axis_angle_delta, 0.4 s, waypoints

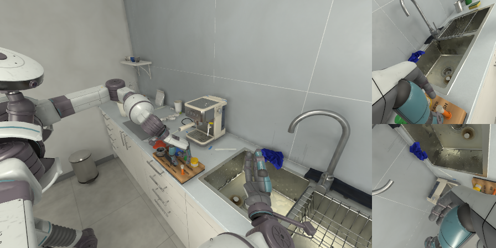R 681 -590 325, 52 48 70, 47 53 -71, 36, tips 21 30 153, 34 86 155, 9 86 155. L 622 -232 120, 4 -2 -100, -81 58 -4, 20, tips 21 -30 154, 23 -88 156, 8 -53 99. Base. Camera 218 -811 696, 55 71 -45, 77 -63 -5

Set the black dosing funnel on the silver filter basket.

right position: 0.1 0.0 0.0; gripper: 3.7; thumb: 0.0 0.0 0.0; middle: 0.0 0.0 0.0
left position: 0.0 0.0 -0.1; rotation: 0.01 1.00 0.09 0.2; gripper: 11.7; thumb: 0.0 4.4 -0.2; index: 1.0 -4.1 -0.3; middle: 0.0 -6.8 5.7
base: 0.0 0.0 0.0
